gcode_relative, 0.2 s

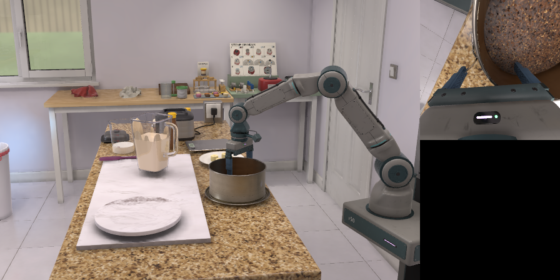R 506 -330 59, -1 0 -100, 90 44 -1, 110. Base. Camera 1266 1238 669, -36 -89 -27, -93 38 -1

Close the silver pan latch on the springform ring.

G91 G1 X5.2 Y4.7 Z0.0 A-0.1 B0.1 C9.3 S109.7
